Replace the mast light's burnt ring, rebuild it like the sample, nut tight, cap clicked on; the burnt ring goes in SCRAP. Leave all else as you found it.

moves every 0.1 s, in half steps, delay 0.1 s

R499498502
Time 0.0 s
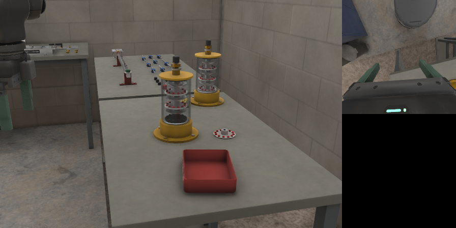C520 R417565426500600500497500600110e351462473

B503502500
B511507500
R501500503 B521514500
B531521500
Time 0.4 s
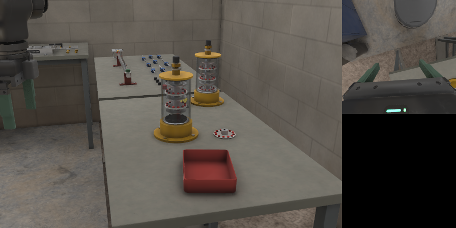C520 R419565428500600500497500600110e353462475

B540527500
B546531499
B550534499
B552535500
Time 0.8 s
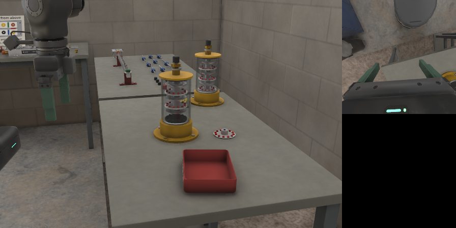C520 R435565439500600500497500600110e369462486

B551535500
B549533500
B544530500
B537525500
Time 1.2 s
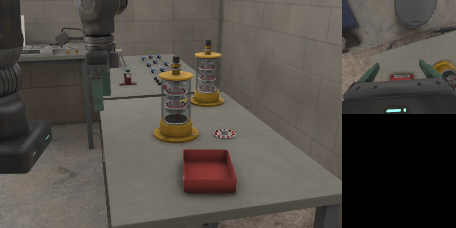C520 R457565455500600500497500600110e391462502

B528519499
B519512499
B509506500
hold
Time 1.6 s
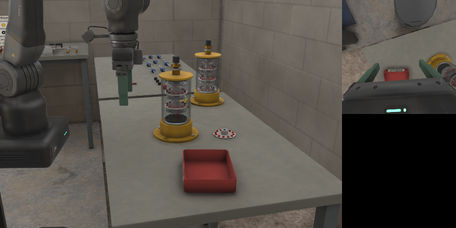C520 R471565464500600500498500600110e404461511

hold
hold
hold
hold
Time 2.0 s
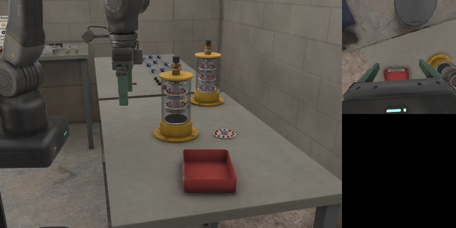C520 R470565464500600500498500600110e405462512

hold
hold
R506482516500508500460
R516466534500516500460
R524454554498524499460
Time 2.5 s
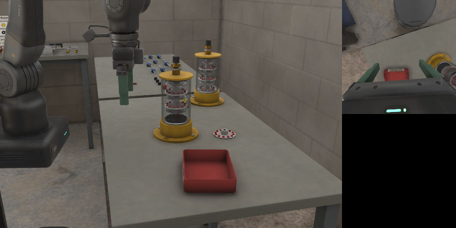C520 R471564465500600500500500600110e404461512

R532448568500530500460
R538448577500534500460
R540454581500536500472
R540460586500536500500
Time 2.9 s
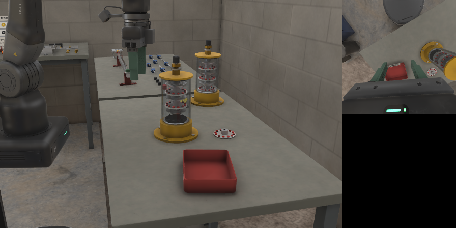C520 R478553479500600499522501598053e401460518

R543466588501536498500
R545474589503536499500
R544478590502534501500
R544484590500534500500
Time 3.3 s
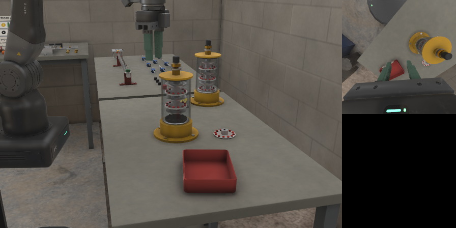C520 R488546499500600500548500588042e403460522

R545486592501534498500
R543490588501534498500
R540494581501530498500
R533496567501524498500
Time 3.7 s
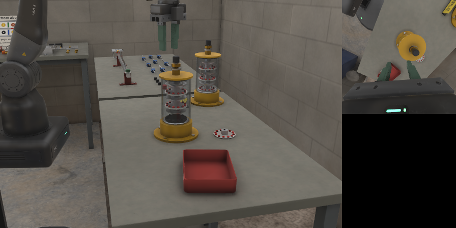C520 R497543516500600499566501575042e409462528

R522498550500518500500
R510498525502510501500
R503498507
R497498498501500498500
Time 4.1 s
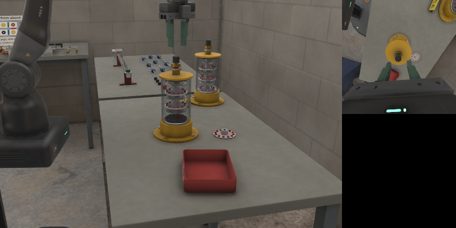C520 R504542530499600499578501562042e414464531

hold
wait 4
R497498498
hold
hold
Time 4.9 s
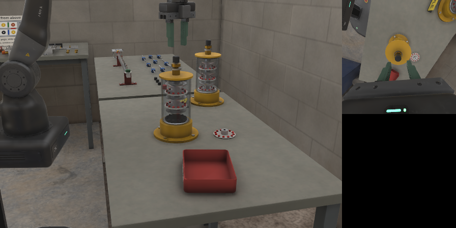C520 R504542530500600500578500562042e413464531

R497498501
hold
R496508499
R493528500
R494538501
R494536501
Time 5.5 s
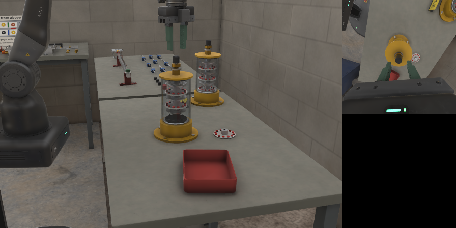C520 R503546530500600500578500562042e413464531

R496532499
R497530501
R498522499
hold
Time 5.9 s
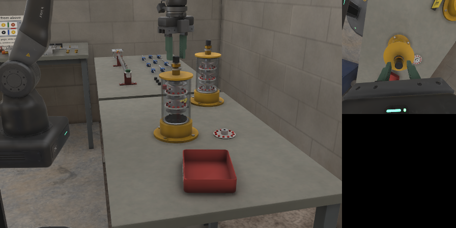C520 R503554530500600500578500562042e415464531

hold
R497498501500500500469
hold
hold
hold
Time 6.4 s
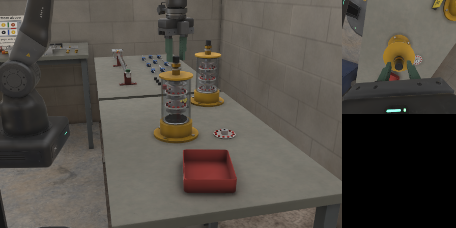C520 R503554530500600500578500562042e416465532

hold
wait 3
R498488499
R498476499
R498466499
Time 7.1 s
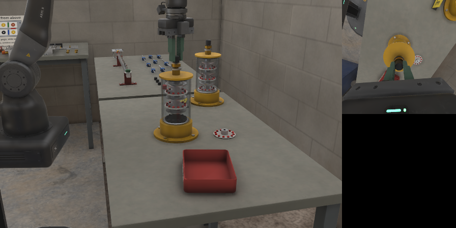C520 R503554530499600500578500562020e416465531

R497462501
R497468501
R499464502
R497464505500502500500
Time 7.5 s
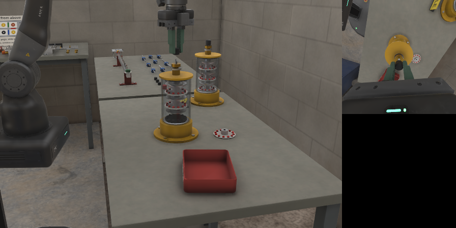C520 R503548530500600500578500562020e414464531

R498470513500504500500
R499496531500508500500
R502524549500514500500
R502546566500518500500
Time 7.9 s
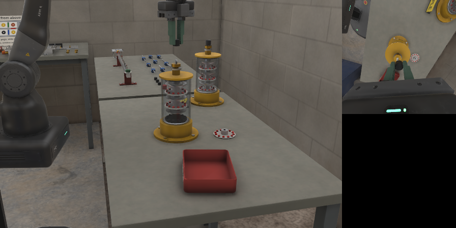C520 R503541532500600500580500561020e413463532

R501560575501518498500
R500568577501520498500
R501570575501520498500
R503572573500520500500
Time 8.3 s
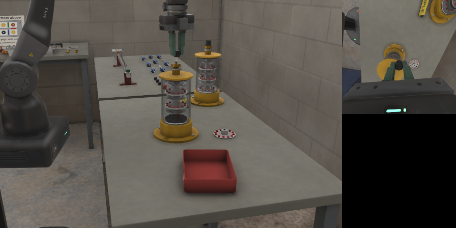C520 R504554549500600500588500548020e417466538

R502572570500520500500
R501574568503522499500
R501576565503522499500
R501580560501522498500
